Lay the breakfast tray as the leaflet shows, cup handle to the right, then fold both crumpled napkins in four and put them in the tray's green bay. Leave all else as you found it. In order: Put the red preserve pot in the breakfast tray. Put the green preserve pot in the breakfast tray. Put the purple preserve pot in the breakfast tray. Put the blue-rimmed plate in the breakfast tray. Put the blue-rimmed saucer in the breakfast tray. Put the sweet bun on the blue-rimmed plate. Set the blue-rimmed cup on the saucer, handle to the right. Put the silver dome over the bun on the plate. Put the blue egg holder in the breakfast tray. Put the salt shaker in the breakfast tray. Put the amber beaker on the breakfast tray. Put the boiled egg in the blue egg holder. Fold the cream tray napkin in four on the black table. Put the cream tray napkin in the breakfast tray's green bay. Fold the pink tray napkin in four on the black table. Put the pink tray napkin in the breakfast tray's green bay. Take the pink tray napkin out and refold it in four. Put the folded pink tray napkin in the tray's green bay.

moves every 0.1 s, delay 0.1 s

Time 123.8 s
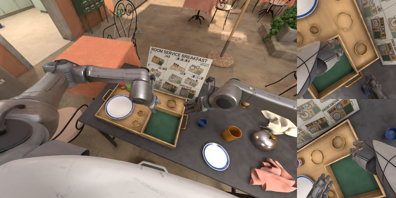C555 R543632327412545515547582531038t530604601i528652609m505666610r481656606e643574257 L529633327589545496540417460039t531395601i529345604m505334610r481344605e416585338 E514554

R538501463500508501500 L543501469500508499500e549511507
R537502462500508500500 L542501468500509499500e550511503
R537502462499509500500 L541501467500509500500
R536502461499510500500 L541502467500510500500
R535503461500510500500 L540502466500510500500
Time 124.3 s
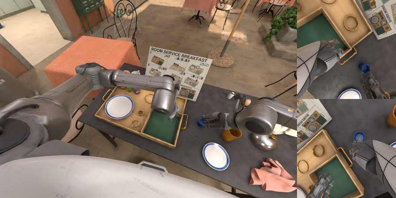C555 R563633309415544529551583523038t530604601i528652609m505666610r481656606e651560230 L552633311588544482533417455039t531395601i529345604m505334610r481344605e441591340 E514554

R533504460500509500500 L538503465500509500500
R532505459500507500500 L536505463500508500500
R530507457500506500500 L535507461500507500500
R528509456500506500500i501503496 L533508459500506499500
R525510455499507500500 L530509458500506499500
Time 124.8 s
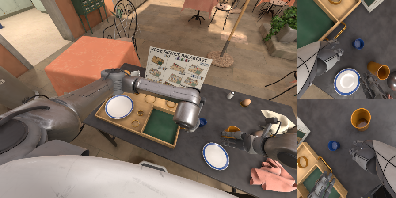C555 R580636289420544541554583516038t530604601i528652609m505666610r481656606e651542209 L571636292584545469526417450039t531395601i529345604m505334610r481344605e465596335 E514554

R523512455499507500500 L527512458500506500500
R518515463500505500500 L522515465500505500500
R512519472500504499500 L516518473500504500500
R505519484 L508517486
R500515494 L501515495
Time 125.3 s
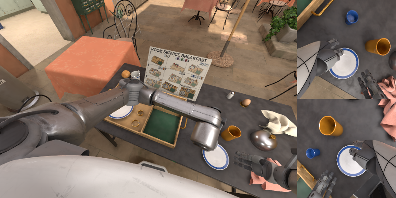C555 R591645271424544549555583511038t530604601i529652609m505666610r481656606e648536203 L584645274581544461521417448039t531395601i529345604m505334610r481344605e478601326 E514554

R498508499 L498509500
R497503500
hold
R498499499500500500500
hold
